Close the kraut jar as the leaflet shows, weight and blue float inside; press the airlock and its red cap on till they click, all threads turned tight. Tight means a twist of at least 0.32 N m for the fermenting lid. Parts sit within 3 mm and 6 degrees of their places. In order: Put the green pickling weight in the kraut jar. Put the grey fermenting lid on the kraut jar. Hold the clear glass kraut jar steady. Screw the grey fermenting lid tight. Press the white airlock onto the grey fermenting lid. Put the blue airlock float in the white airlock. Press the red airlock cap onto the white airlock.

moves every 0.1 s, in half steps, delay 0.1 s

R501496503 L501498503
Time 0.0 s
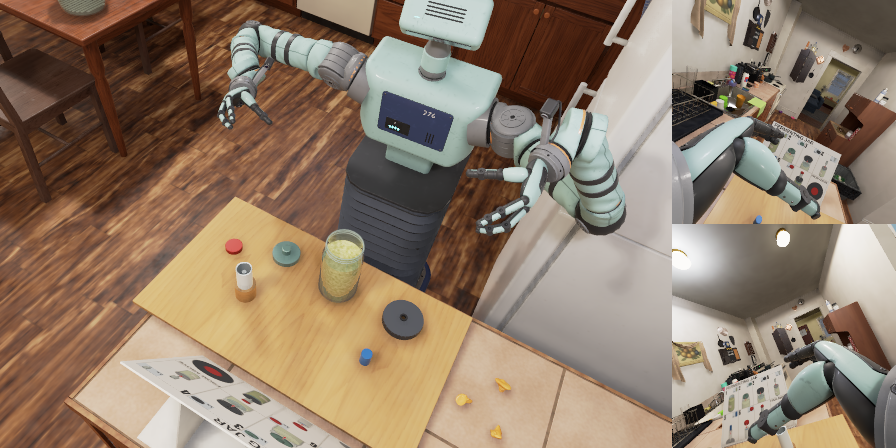C550 R468677465555515418426463443080t513490603i518589604m503590605e456698585 L566636381407536502498490599081t513510603i518411604m503411605e650677416

B501496502
B503486508
R497500503 L497496503 B506473515
B509461522
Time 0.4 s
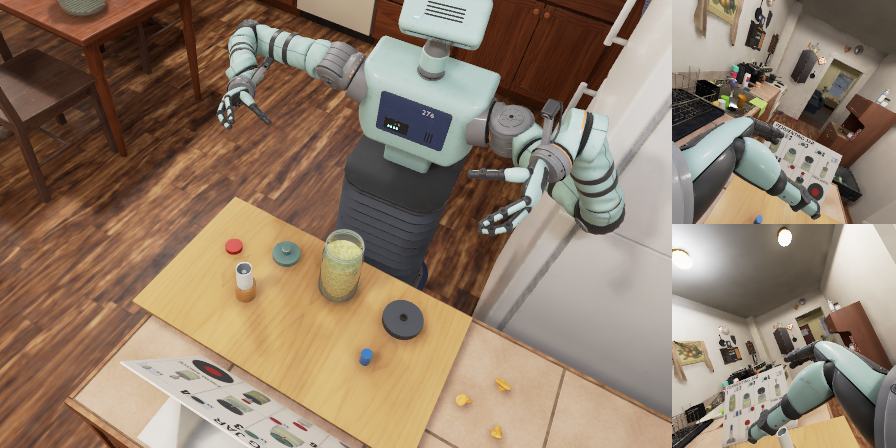C550 R467676464557516419428463442080t513490603i518589604m503590605e453698584 L567637381407536500496490599081t513510603i518411604m503411605e649677418

B511451527
B512445531
B513443532
B513444531
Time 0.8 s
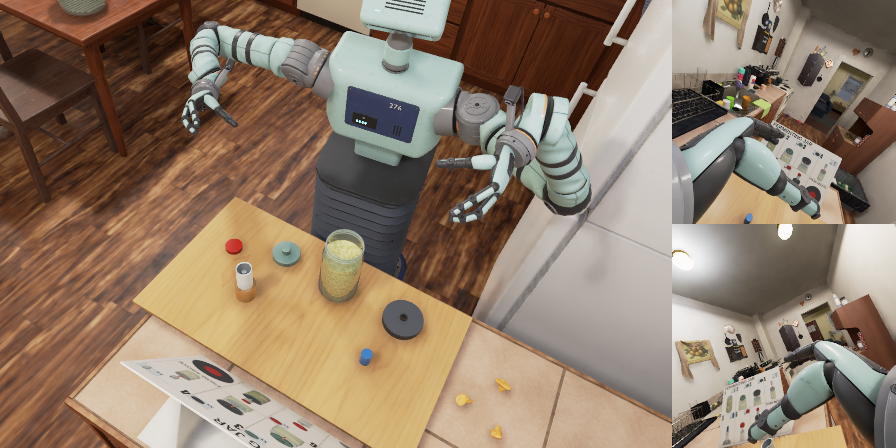C550 R447677460564515424433463436080t513490603i518589604m503590605e428698578 L554636386407537492487490599081t513510603i518411604m503411605e636677428

B512449529
B510457525
B507468518
B504480511
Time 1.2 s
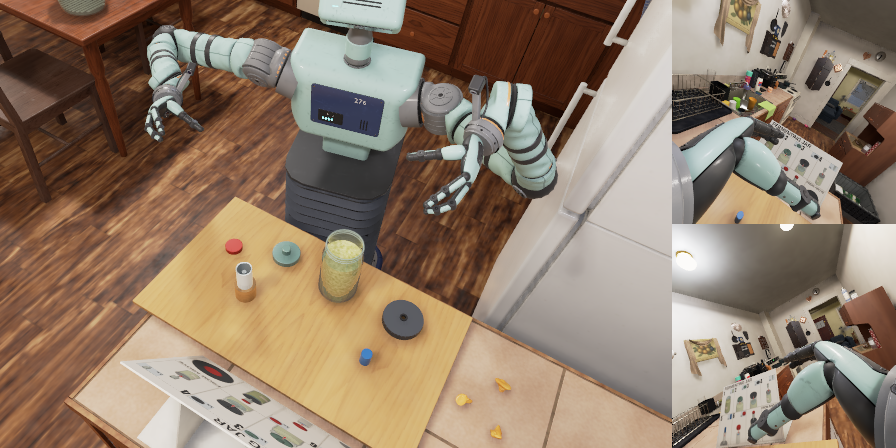C550 R432677453570515430438463430080t513490603i518589604m503590605e401698569 L544636389408537484479490597081t513510603i518411604m503411605e622678439

hold
hold
hold
hold
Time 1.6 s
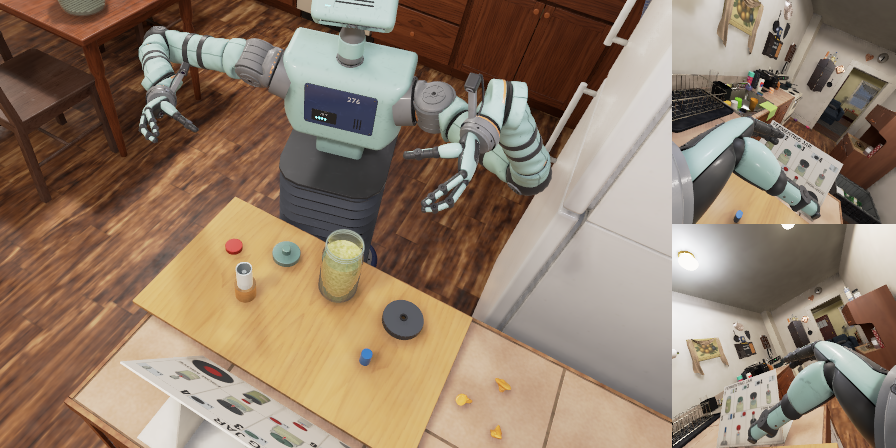C550 R431677452571515431439463430080t513490603i518589604m503590605e395698567 L544636389408536483478490597081t513510603i518411604m503411605e620678441

hold
hold
hold
hold
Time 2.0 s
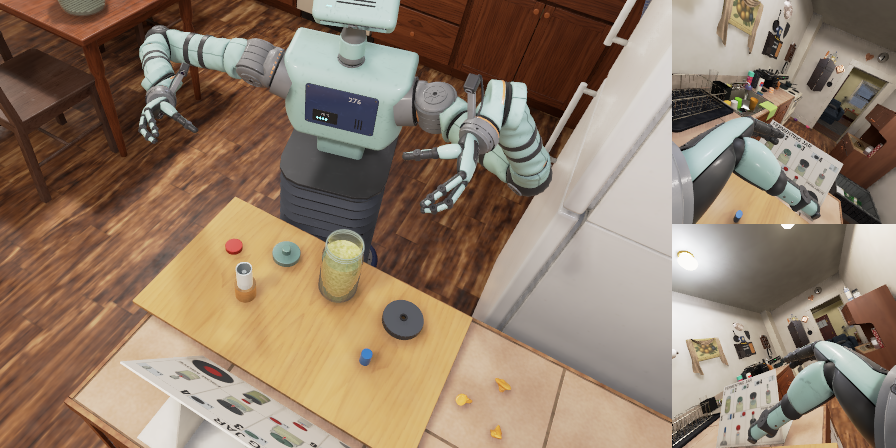C550 R430677452571515431439463430080t513490603i518589604m503590605e396698567 L543636389408536483478490597081t513510603i518411604m503411605e619677441

hold
hold
R501494503 L501494503e505494504
R500482504e500500496 L500482504e520464519
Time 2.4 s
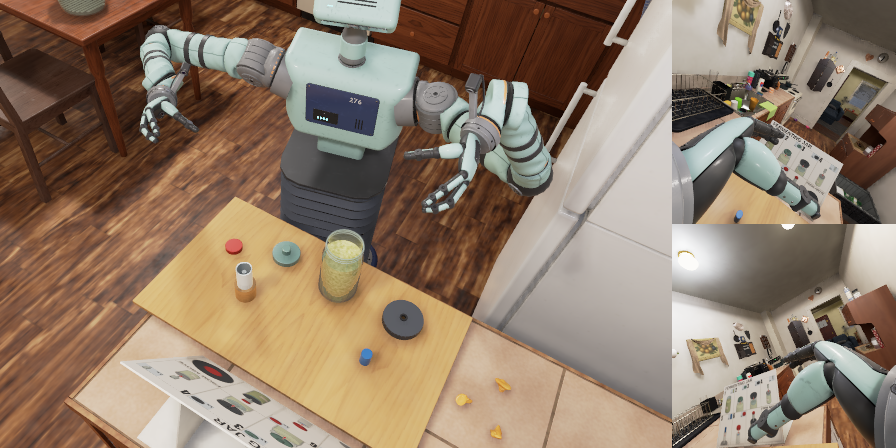C550 R431677452571515431439463430080t513490603i518589604m503590605e396698567 L544636389408536483478490597081t513510603i518411604m503411605e619677441

R500464506e500498494 L501464507e528436531
R501450507497500501500e499488491 L505450509e523424533
R502448505e500482489 L506448507e516428528
R503454503e498480488 L504454502e511436522
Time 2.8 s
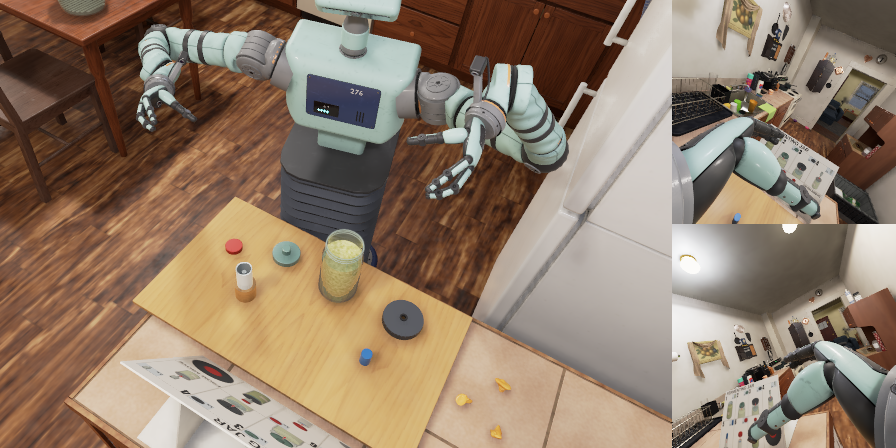C550 R431669453571515431439462430080t513490603i518589604m503590605e396697566 L544628390408536483478490597081t513510603i518411604m503411605e624665446

R500464500e501482492 L501464498e507448516
R499470497503500499500e504488491 L500472496e507454514
R501478498e506492492 L500480496e510458517
R500492500e505504493 Le508476512
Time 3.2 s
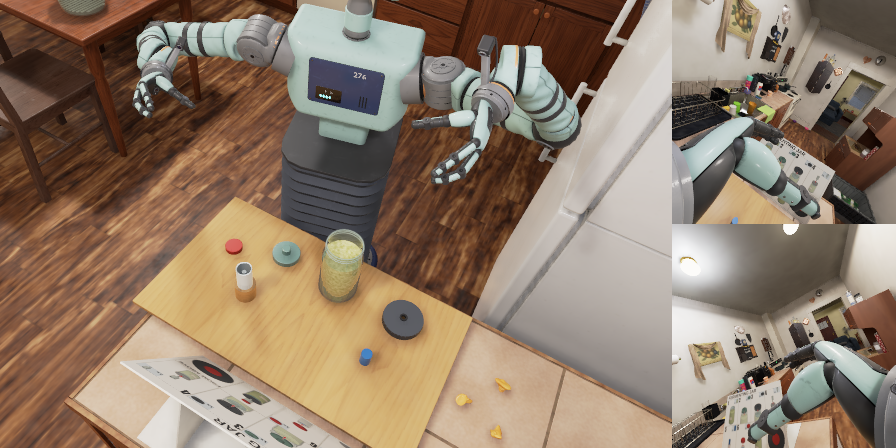C550 R431661452571515431439463430080t513490603i518589604m503590605e396693564 L543620389408536483478490597081t513510603i518411604m503411605e625652451

L501500503
hold
hold
hold
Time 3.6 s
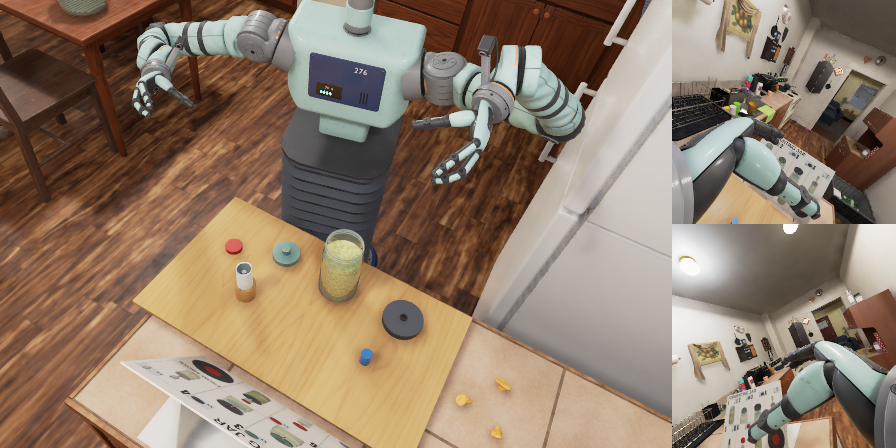C550 R431661452571515431439463430080t513490603i518589604m503590605e397694563 L543620389408536483478490597081t513510603i518411604m503411605e627649452

Li500499500
Lt500504499i500495498m500498499
R503496503 Lt499511495i500488494m500491496
Lt500517490i500483489m500486491
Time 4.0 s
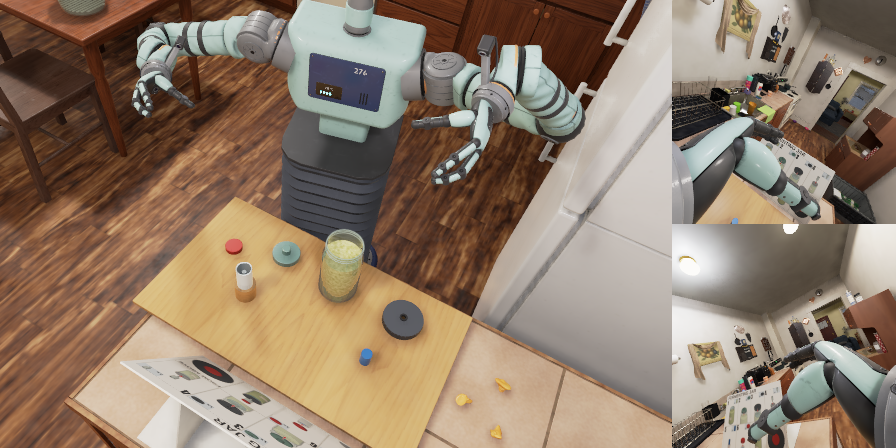C550 R431661452571515431439463430080t513490603i518589604m503590605e397693563 L543620389408536483478490597081t513512603i518409603m503410605e627649452

Lt500517488i500484488m500485489
Lt499512490i500488491
Li500493493m500491493
hold
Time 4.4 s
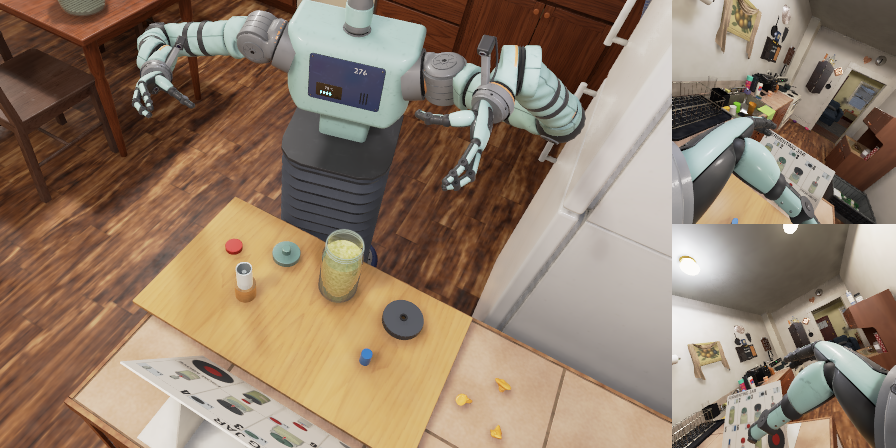C550 R431661452571515431439463430080t513490603i518589604m503590605e397694563 L543620389408536483478490597081t512530591i518392593m503394594e627649452

L503496503i500499498
hold
L498496504501502503500
L490496509505506509500
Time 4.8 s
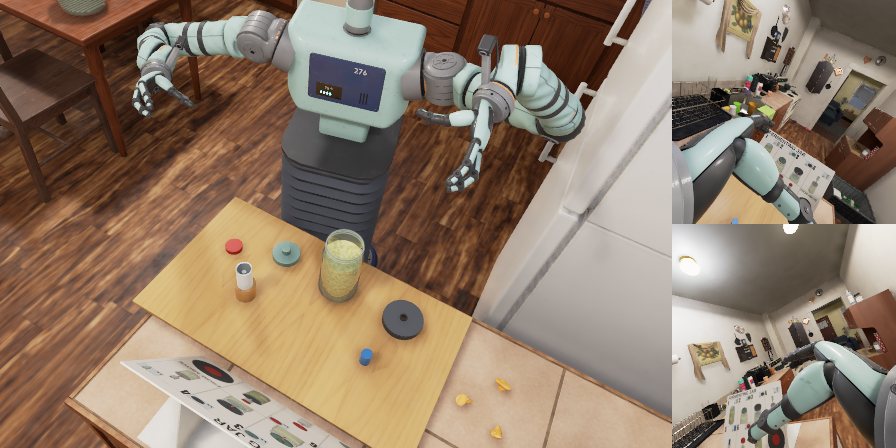C550 R431661452571515431439463430080t513490603i518589604m503590605e397694563 L543620389408536483478490597081t511531590i518390590m503390591e627649452

L480496518509510515500e499506497
L470494525513514521500e497504497
L465490531519520527500e496510494
L461486536524524536500e498512495
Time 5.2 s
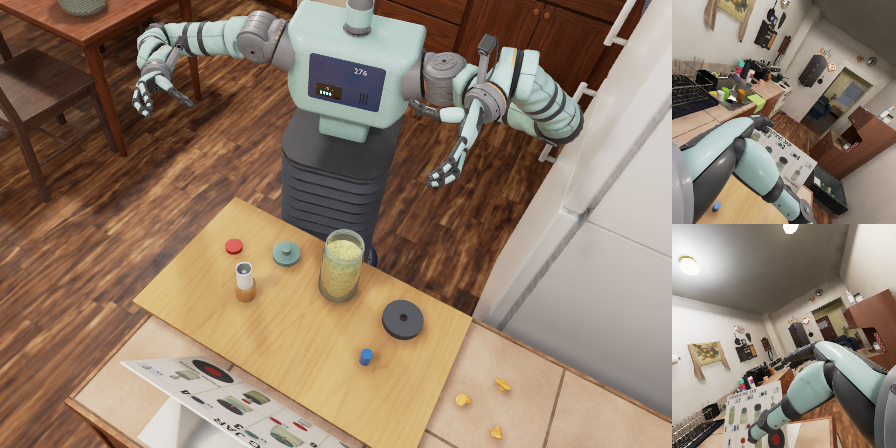C550 R431661452571515431439463430080t513490603i518589604m503590605e396694563 L538619393403525494489479597081t511531589i518390590m503389591e626650451

L459480542530526543500e495516491
L461474547537528548500e495518491
L466466546545530553500e495520491
L475458544554532559500e492526488
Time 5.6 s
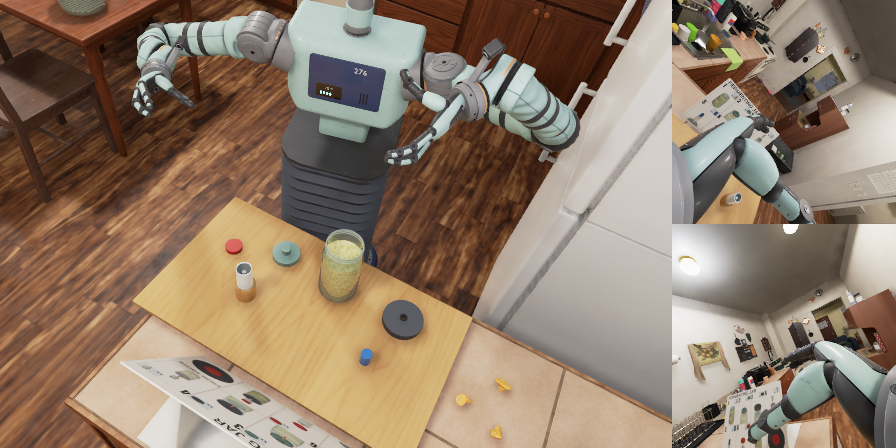C550 R431661452571515431439463430080t513490603i518589604m503590605e396694563 L528614403402489516519456588081t511531589i518390590m503389591e625653450

L485450537562532565500e494528489
L498448525571532568500e492530488
L511448511581532570500e490536487
L522454489589534572500e488538486
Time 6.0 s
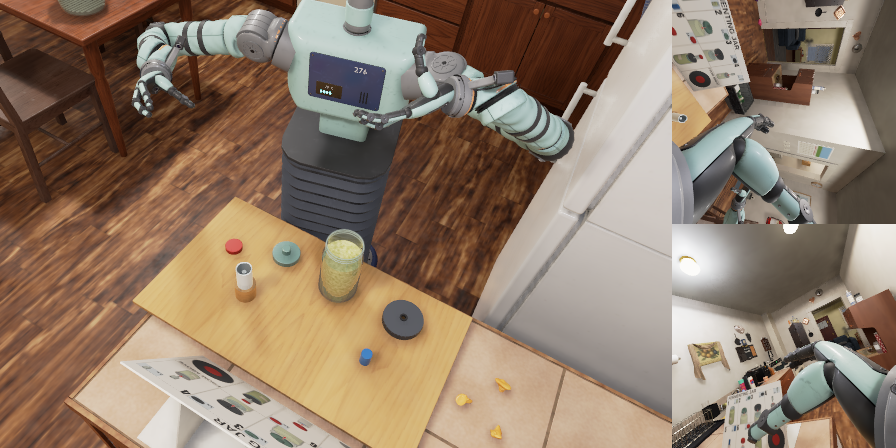C550 R431661452571515431439463430080t513490603i518589604m503590605e397693563 L527601410426435517563441550081t511531589i518390590m503389591e624658448

L533462468596532572500e489536489
L537484448604530569500e494536493
L538508434610530565500
L533534425616530561500
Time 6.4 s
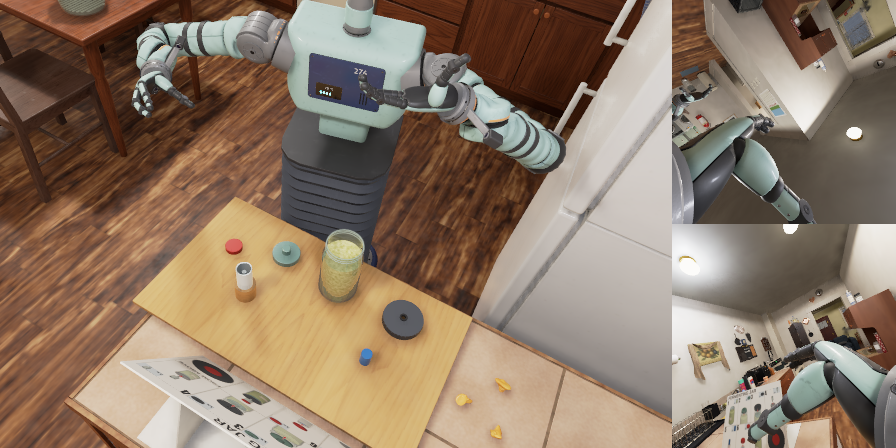C550 R431661452571515431439463430080t513490603i518589604m503590605e396694563 L535595399469411467595469493081t511531589i518390590m503389591e622665446

L524562421617528557500
L513588427619528553500e491544496
L501610440621528548500e489544495
L492626458618524538500e492540499
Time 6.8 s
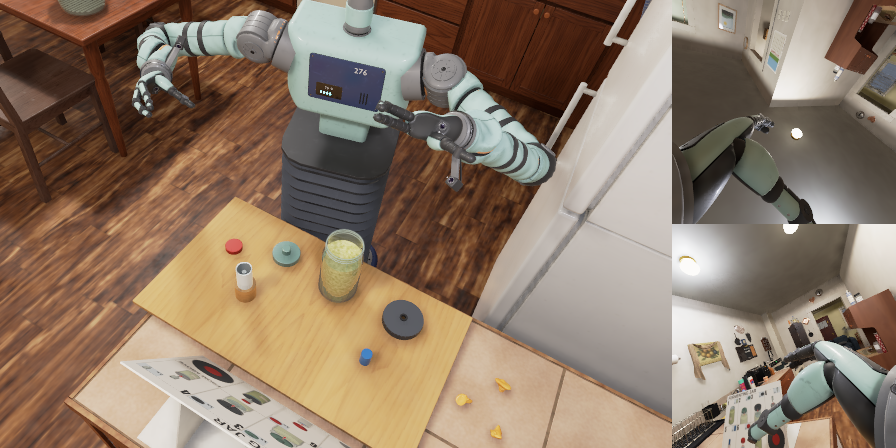C550 R431661452571515431439463430080t513490603i518589604m503590605e397694563 L539613380484462409590531470081t511531589i518390590m503389591e620674445

L496640472615514526500e497534503
L514648482604498506500e504524506
L529648493589488489500e508518508
L538638507579488481500e508514508
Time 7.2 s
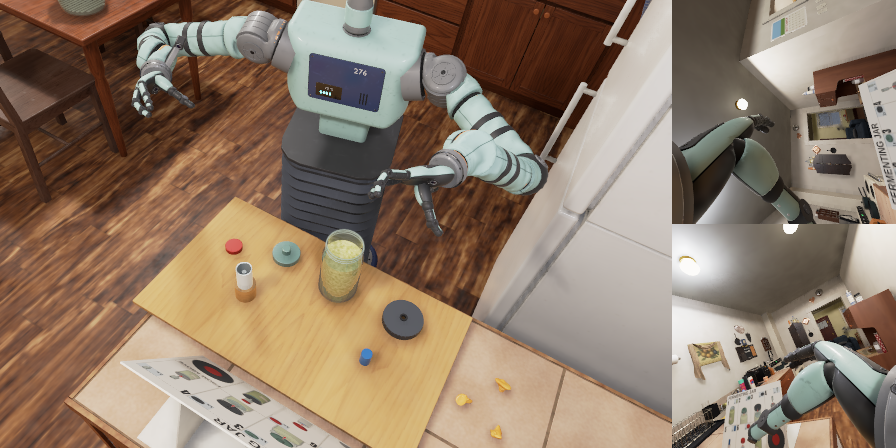C550 R431661452571515431439463430080t513490603i518589604m503590605e397694563 L540648373480538410583556506081t511531589i518390590m503389591e620682445

L538624522572490478500e508510508
L537608535564492477500e506510507
L537590541556494475500e505506504
L535574541546498478500e505506504
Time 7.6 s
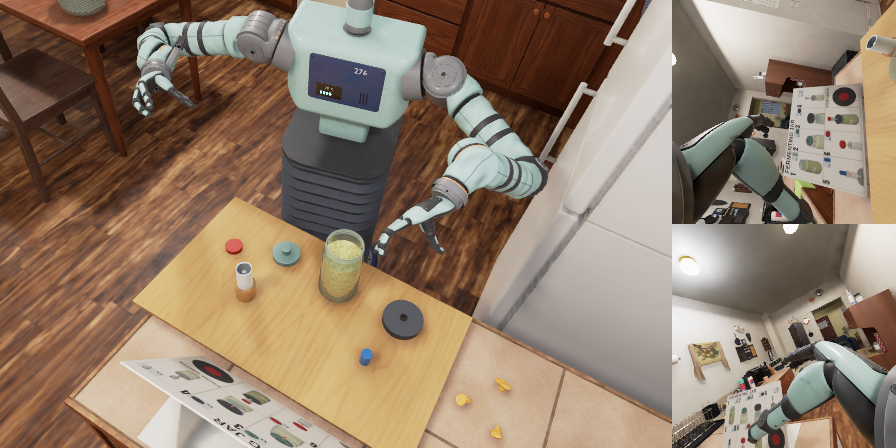C550 R431661452571515431439463430080t513490603i518589604m503590605e397694563 L548677380495580441588531535081t511531589i518390590m503389591e622686448

L532560539539500479500e503508503
L527546535531500483500e501504503
L523534529523500486500e501504503
L519522523517500490500e500502500
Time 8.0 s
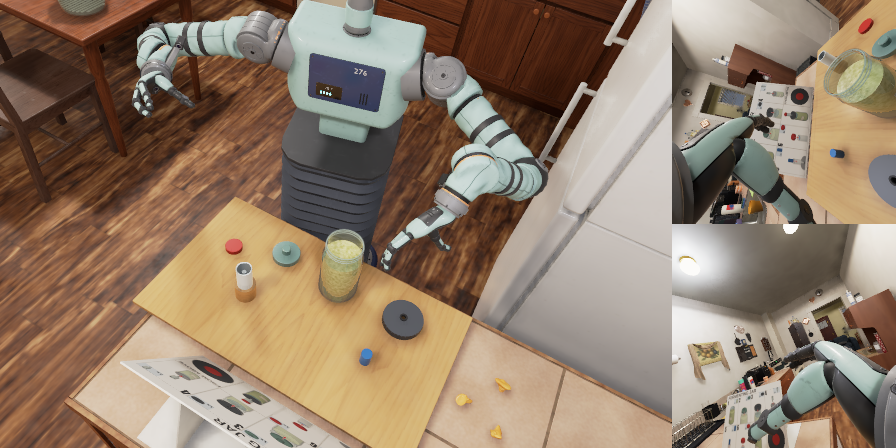C550 R431661452571515431439463430080t513490603i518589604m503590605e396694563 L555690389508593464591508541081t511531589i518390590m503389591e624688449

L512510514510500491500e500502500
L506502507504500495500
hold
hold
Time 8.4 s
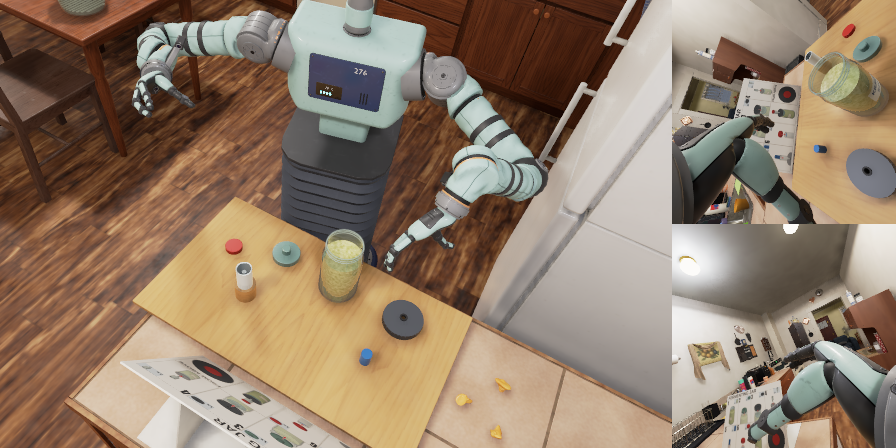C550 R431661452571515431439463430080t513490603i518589604m503590605e396694563 L557693391513595470591501541081t511531589i518390590m503389591e624688449

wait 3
L503494503
hold
L501496503
hold
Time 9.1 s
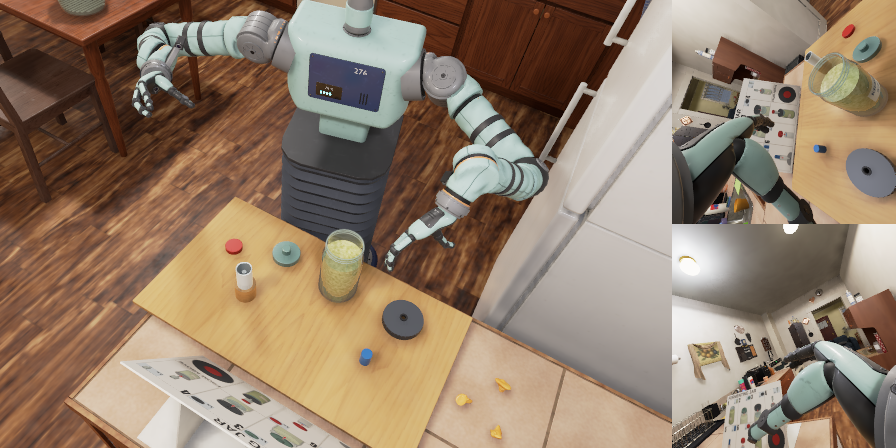C550 R431661452571515431439463430080t513490603i518589604m503590605e396694563 L558693391513595470591501541081t511531589i518390590m503389591e624688449

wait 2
R503496503499498497500
R507492503499496491500
R514486502499490482500
R522478505498484473500
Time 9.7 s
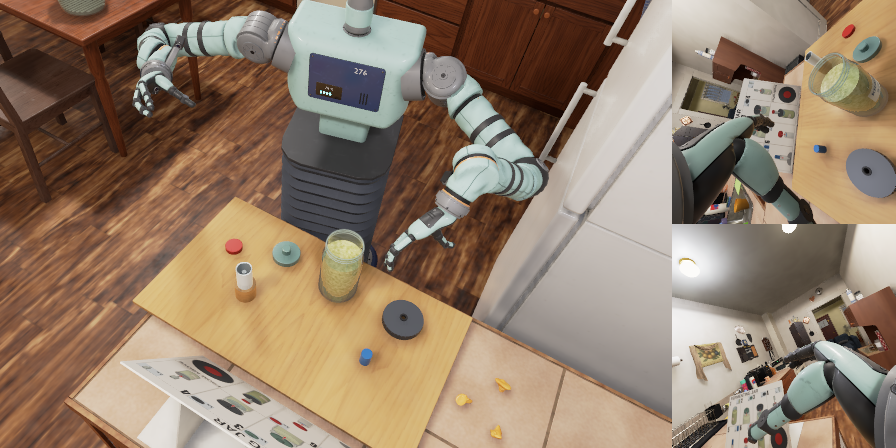C550 R431660452572513432439465429080t513490603i518589604m503590605e397694563 L557693391513595470591501541081t511531589i518390590m503389591e624688449

R526472506496480462500
R527466507496474451500e499512482
R526456506497470445500e497506477
R523450507496466436500e497512471
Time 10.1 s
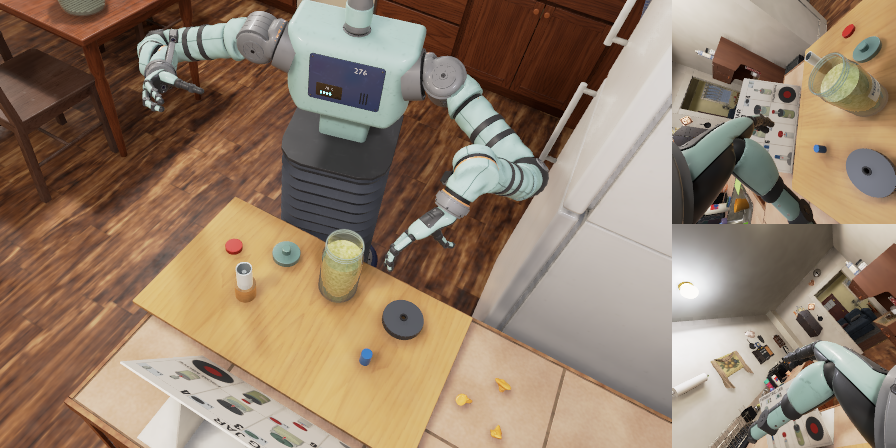C550 R437654453582489444443481420080t513490603i518589604m503590605e396696559 L557693391513595470591501541081t511531589i518390590m503389591e624688449

R518446509498460426500e499516467
R508440508499456418500e498514462
R497438503502454410500e500516457
R486442497507452405500e501518451
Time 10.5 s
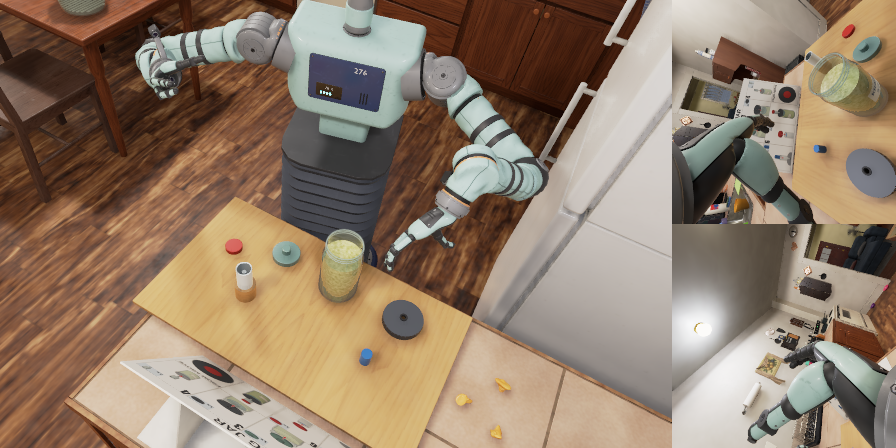C550 R440641455576442469467506406080t513490603i518589604m503590605e396699552 L557693391513595470591501541081t511531589i518390590m503389591e624688449

R475450487509450400500e500510448
R467464475515448396500e502512447
R464480461519448395500
R468498446526448394500
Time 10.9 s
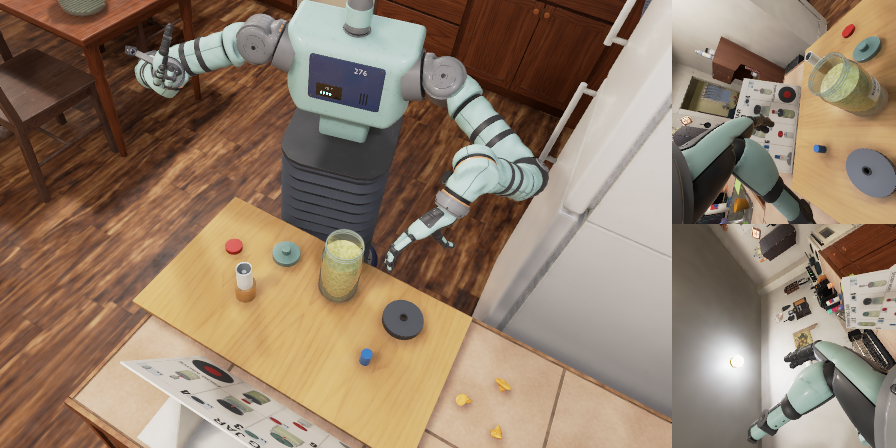C550 R433629452522404483518521404080t513490603i518589604m503590605e396702541 L557693391513595470591501541081t511531589i518390590m503389591e624688449

R478518433534448393500
R495538422541450396500
R517554418547452402500
R541568422553454407500e506482438
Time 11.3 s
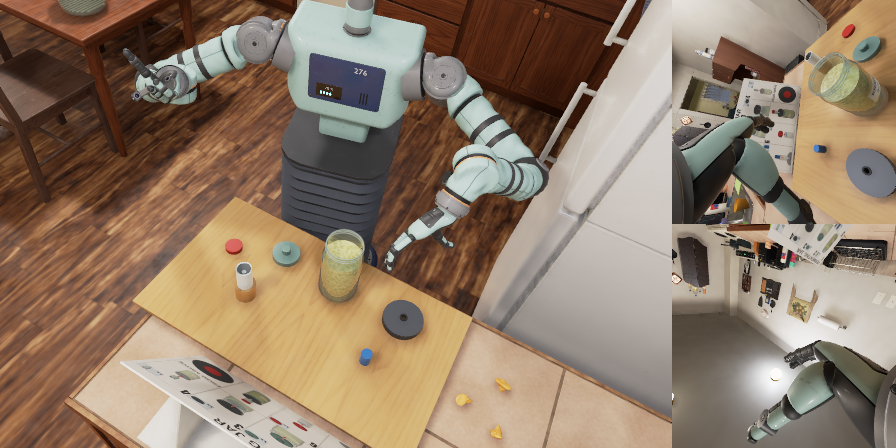C550 R426634436457421456566506425080t513490603i518589604m503590605e398703527 L558693391513595470591501541081t511531589i518390590m503389591e624688449

R563580431561456415500e505474441
R583586446566458423500e508472443
R597588464569462433500e510472444
R606588485572466445500
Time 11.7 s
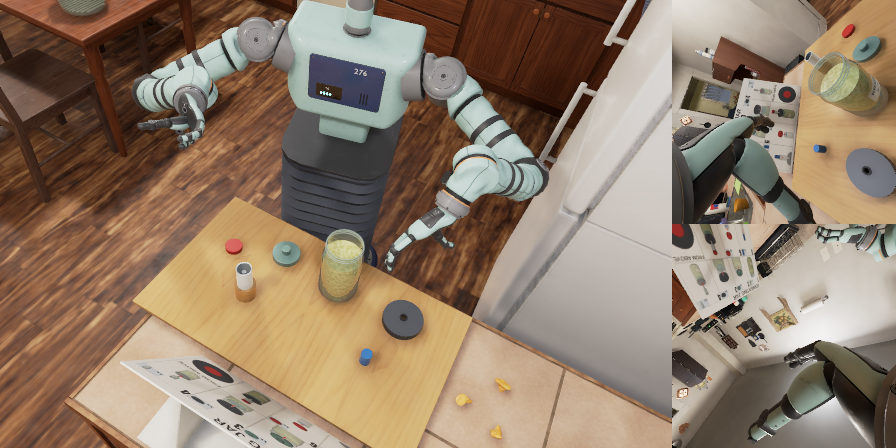C550 R439653419446486417584482449080t513490603i518589604m503590605e400700513 L558693391513595470591501541081t511531589i518390590m503389591e624688449

R608584506573470454500
R605574524571472464500
R597566538569474474500e514468456
R583558550566478482500e517472459
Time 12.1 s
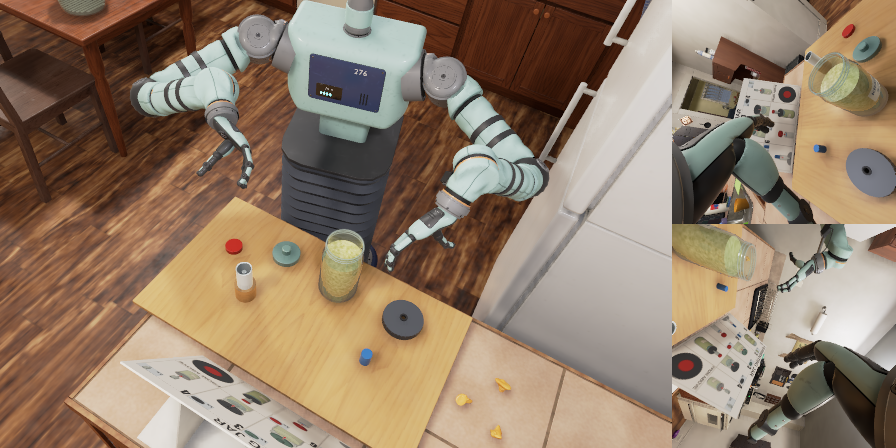C550 R463675418472548417587477457080t513490603i518589604m503590605e404693501 L558693391513595470591501541081t511531589i518390590m503389591e624688449

R572548556559482488500e517474464
R558538559552484494500e515474469
R546530556546486498500e513476473
R535522551539488501500e512480477
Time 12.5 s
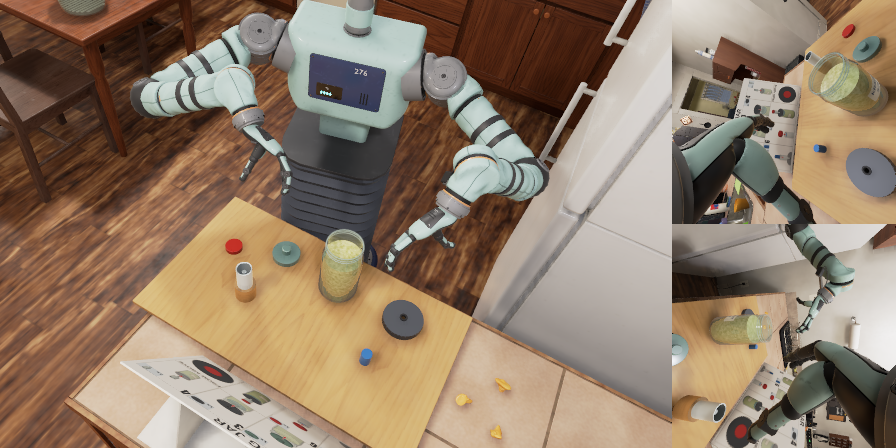C550 R480688431487582444591487461080t513490603i518589604m503590605e407687493 L558693391513595470591501541081t511531589i518390590m503389591e624688449

R526516543532490502500e509484482
R516510535525492502500e507488488
R509504525517496501500e506492492
R505502515508498501500e504498495
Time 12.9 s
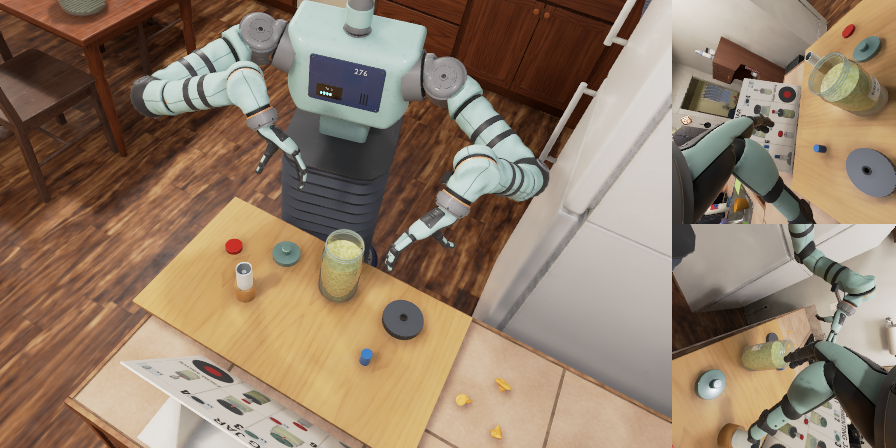C550 R487693441489593465594498466080t513490603i518589604m503590605e409683489 L558693391513595470591501541081t511531589i518390590m503389591e624688449

hold
hold
R501498503
hold
R499500502t500502501i500498501m500497500 L499500502502500501500t502498502i500503502m500503502
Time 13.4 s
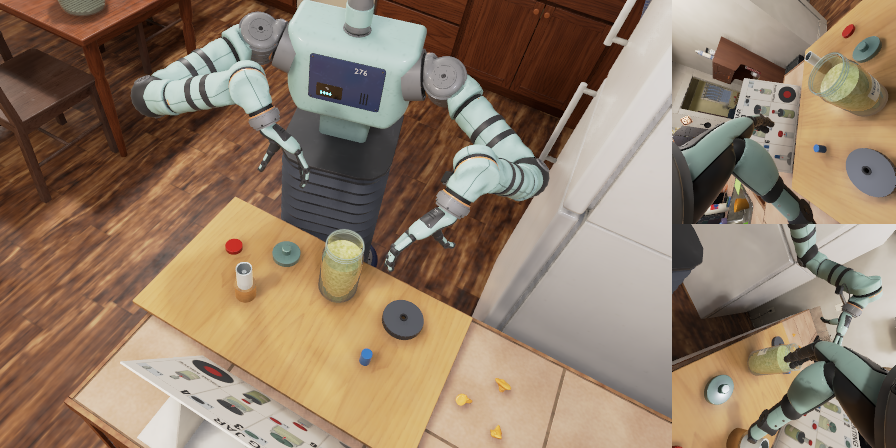C550 R488693443489594469594500467080t513490603i518589604m503590605e410683488 L558693391513595470591501541081t511531589i518390590m503389591e624688450

R501514498t500508501i500492501m500492500 L502512501505496504500t502492507i500508507m500508507
R503534493t500511501i500489501m500488500 L507528499508490506500t501491507i500505504m500505504
R507558483502500501500t500512500i500488500m500488500 L508558497512486507500t500494503i500504502m500502500
R507578477t500512500i500489500m500488500 L506586496515484511500t500503497i500503502m500502501
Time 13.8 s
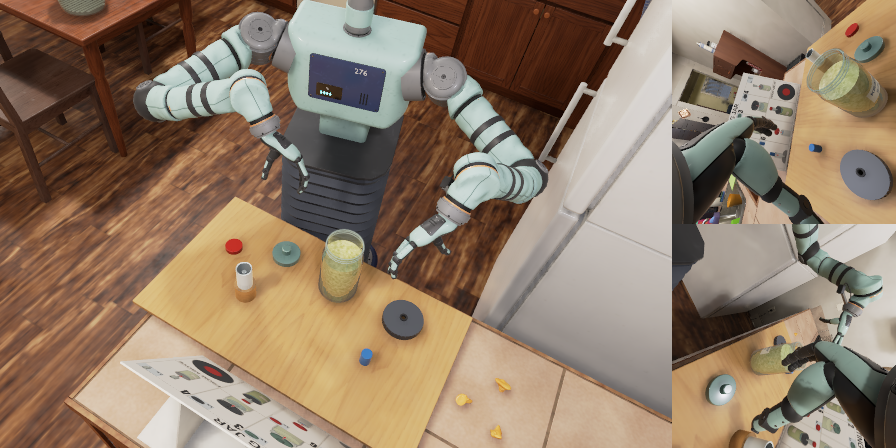C550 R488699441489594469594500467069t513498605i518580606m503580605e410686489 L559698391511596476589501546081t513524595i518396595m503395596e625690450

R509590473500498500500t500512500i500489500m500488500e525582513 L506600496516482513500t500501499i500504503m500504503e496562524
R511594474t500512500i500489500m500488500 L508602497519480512500m500503503e492564525
R510590476t500510500i500495500m500498500 L505598498517480511500t500498502i500503502m500504503
R507582477t500501500i500499500m500499500 L504590500515482511500t500497502
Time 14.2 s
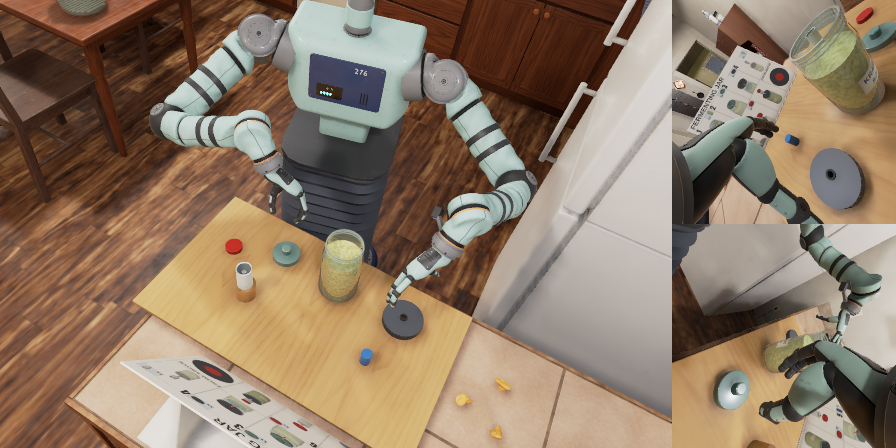C550 R490720435489595470595500468042t513512605i518566605m503566605e416702491 L560721390504600491581502558081t513525595i518400597m503398597e624702456

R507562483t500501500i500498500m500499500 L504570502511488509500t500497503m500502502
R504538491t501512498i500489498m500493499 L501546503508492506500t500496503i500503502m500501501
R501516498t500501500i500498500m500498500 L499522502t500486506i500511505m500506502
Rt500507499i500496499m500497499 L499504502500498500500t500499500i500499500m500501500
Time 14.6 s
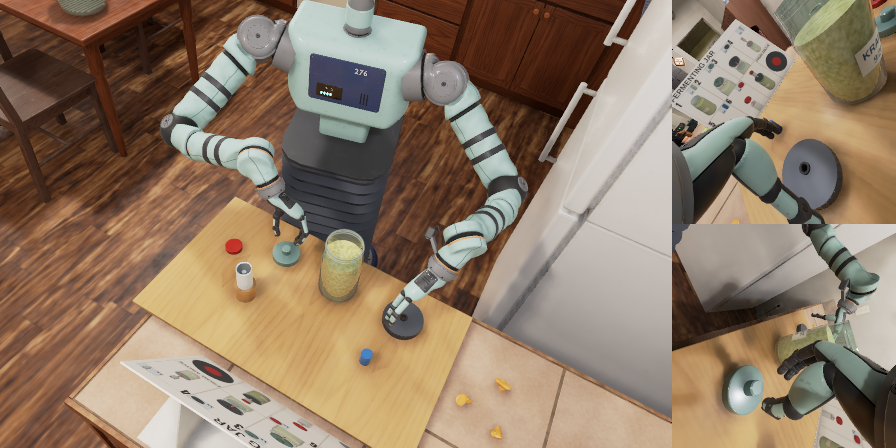C550 R492732431489595470595500468030t513519604i518560605m503564605e420711493 L560736390498600500576502565081t513521598i518402599m503400599e623710460

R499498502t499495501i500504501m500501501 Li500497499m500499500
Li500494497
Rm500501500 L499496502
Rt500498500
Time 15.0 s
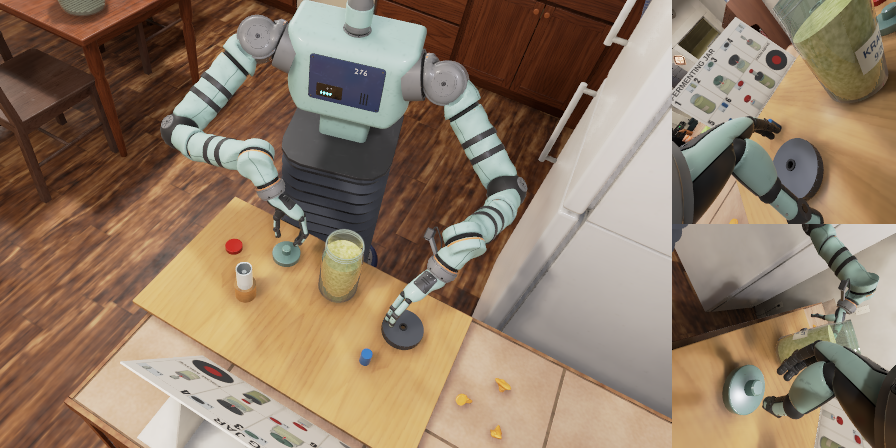C550 R492733431489595469595500468034t513516605i518563605m503564606e420712494 L560736390498600499575502566081t513520598i518401599m503401600e623711460

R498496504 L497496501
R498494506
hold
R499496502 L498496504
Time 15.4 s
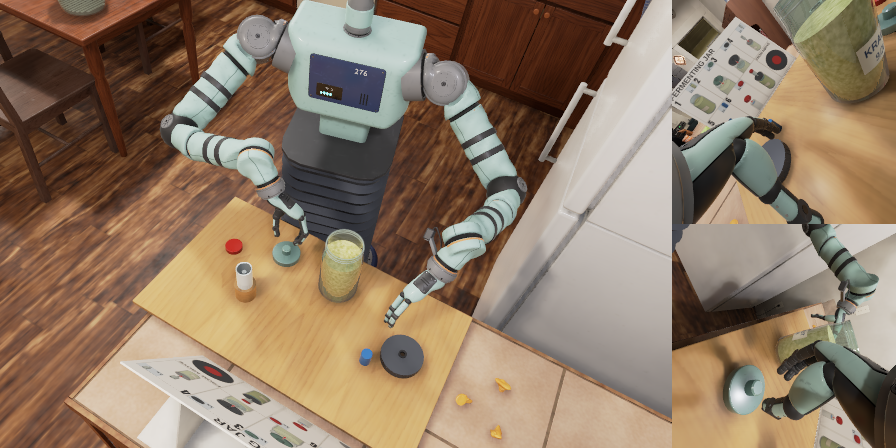C550 R492732431489595469595500468035t512515605i518563606m503564605e420712494 L560736390498600499575502566081t513520598i518401598m503400600e623711460

hold
hold
R499510502 L497494486
R500526500498500499500 L496492468
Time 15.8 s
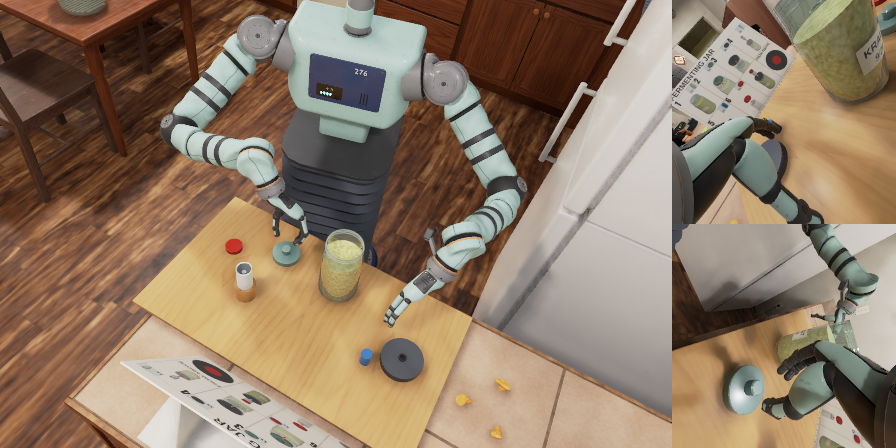C550 R492732431489595469595500468035t512515605i518563606m503564605e420712494 L560736389498600499575502566081t513520598i518401598m503400600e623711460

R500532500 L495492450
R500532500 L493490434
R499530502 L490494429498500499500
R499524502 L491498433
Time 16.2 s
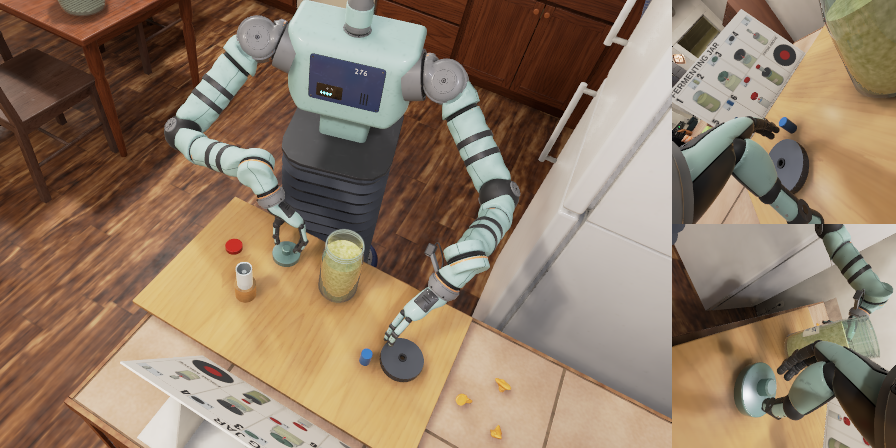C550 R492740430490594469595500468035t512515605i518563606m503564605e421716496 L559735376498600500576501565081t513520598i518401598m503400600e616708453

R500512504 L493500449
L495500465
L498498484
R499496502
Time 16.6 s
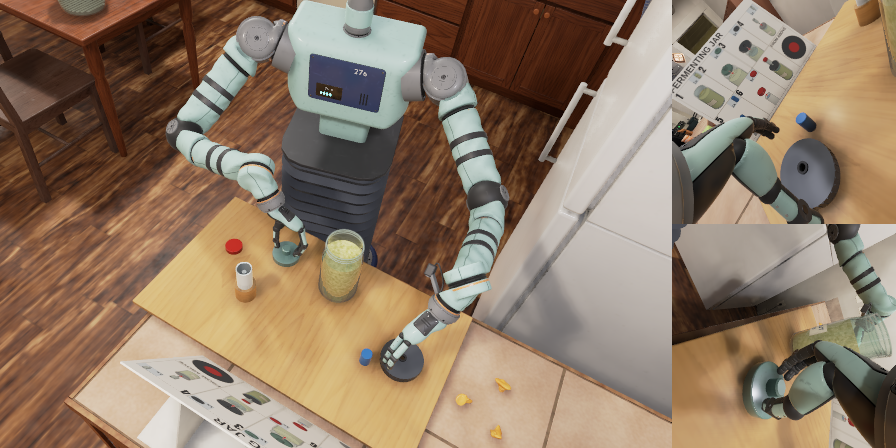C550 R492743431490594469595500468035t512515605i518563606m503564605e422718498 L558736366498600500576501565081t513520598i518401598m503400600e606704446

hold
hold
Rt500503500i500496500m500498500
Rt500505500i500494500m500496500
Rt500505500
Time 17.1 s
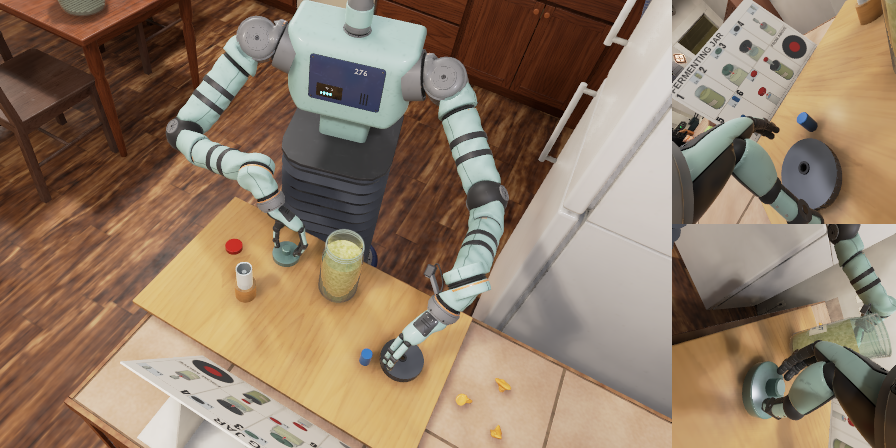C550 R492743431490594469595500468035t512515605i518563606m503564605e422717498 L558736365499600499576502566081t513520598i518401598m503400600e605704446

Rt500505500i500494500m500496501
Rt500504500i500494500m500496501
Rt500504500i500494500m500495500
Rt500505500i500494500m500494500
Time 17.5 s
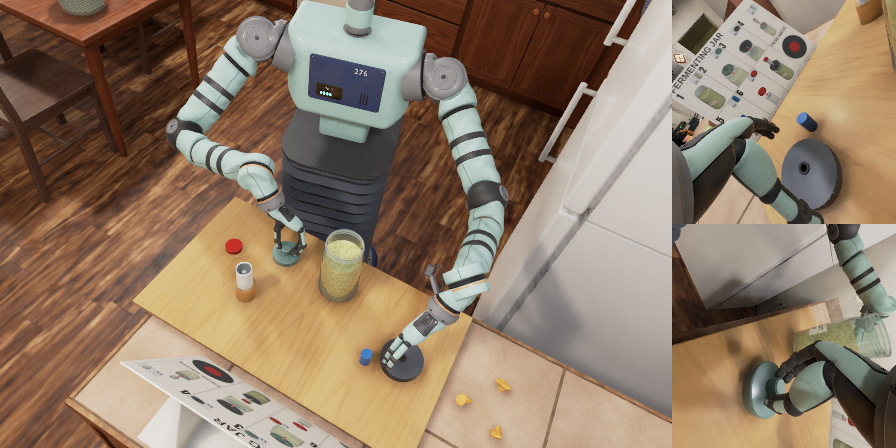C550 R492743431490594469595500468023t513521605i518555606m504559606e422717498 L558736365499600499576502566081t513520598i518401598m503400600e605704446

Ri500499500m500494500
Rt500499500i500500499m500495500
Rm500494500
Rt500507498i500492498m500498498
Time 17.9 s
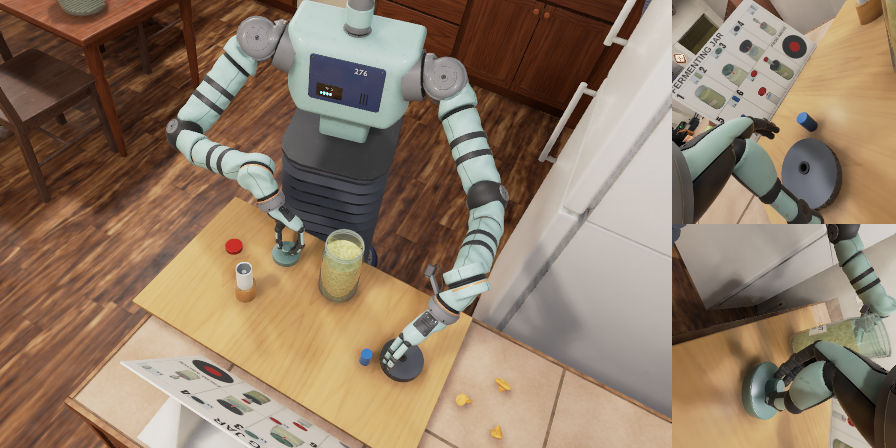C550 R492743431490594469595500468018t513523605i518554606m503553606e422717498 L558736366499600499575502566081t513520598i518401598m503400600e605704446

Rt501513497i500490498m500498498
R499494502t501510498i500493499m500500499e504504500
R499478502t501511497m500498499
R502456501t501511497i499492498
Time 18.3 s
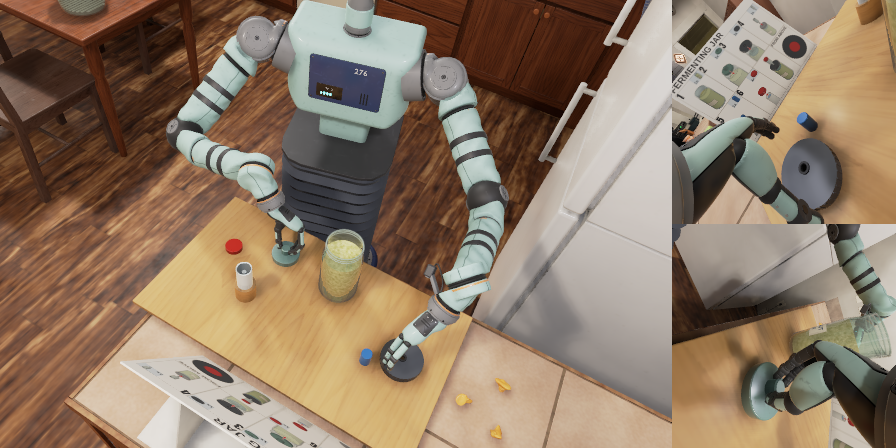C550 R492742431490594469595500468016t513523605i518551606m503553605e422718498 L558736365499600499576502566081t513520598i518401598m503400600e605704446

R507432499500498500500t501511497i499491497
R512412496500496500500t501511497i499490497m500496498
R513402495500496500500t501513496
R514400493500496500500t501514496i499489496m500495498e504440454
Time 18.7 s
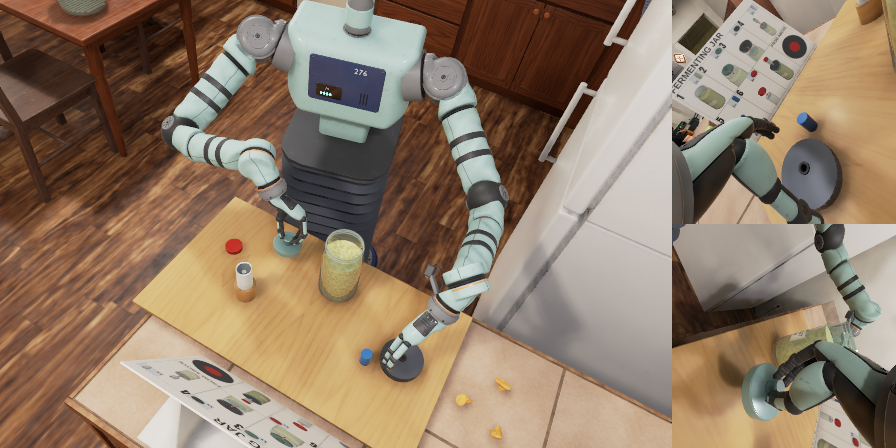C550 R493729430490594469595500469015t513524604i518552606m503553605e421710491 L558736365499600499576502566081t513520598i518401598m503400600e605704446

R514398493t501515496e508440456
R516400492500496500500i499488496
R526406485
R540418476501496498500m501496499
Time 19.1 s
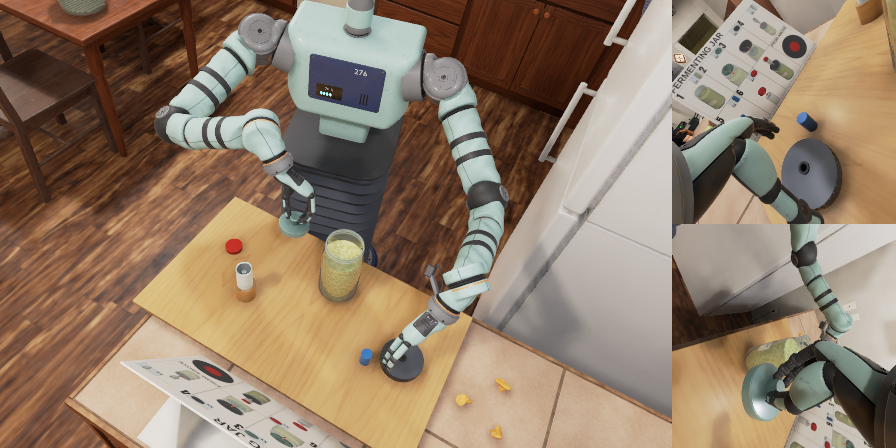C550 R497707427491594468596500472015t513524605i518551606m503552605e422695481 L558736365499600499576502566081t513520598i518401598m503400600e606704446

R560446464
R576472453498496499500
R579490450
R573500454498496499500e580500468
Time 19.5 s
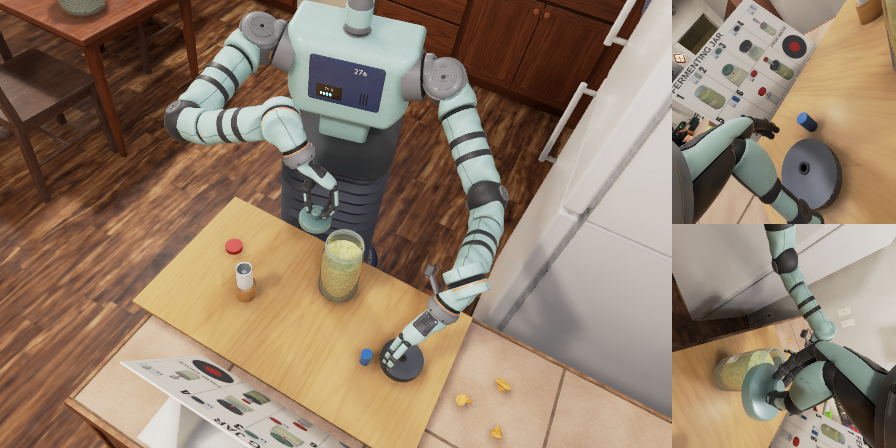C550 R510695419492595469597500475015t512524605i519551606m504553606e434684470 L558736365499600499575502566081t513520598i518401598m503400600e606704446

R557504467
R537504478
R516502492
hold
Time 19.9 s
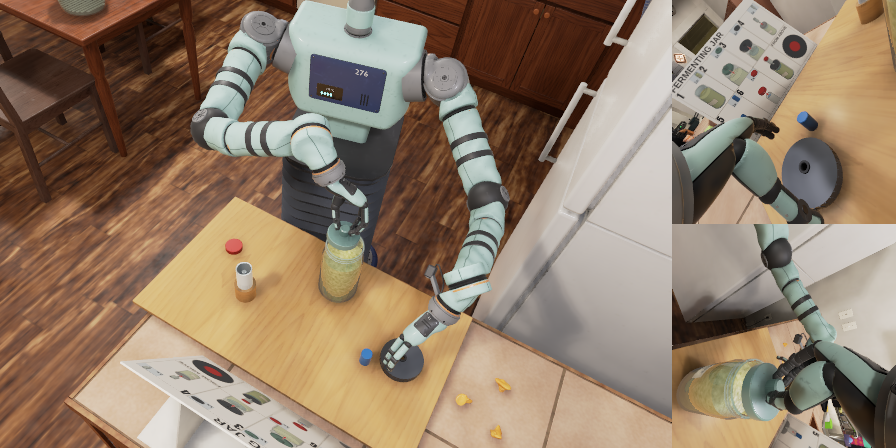C550 R523696410492595469597500476015t512524605i519551606m504553606e448683465 L558736365498600499575502566081t513520598i518401598m503400600e606704446

R497498503
hold
hold
hold
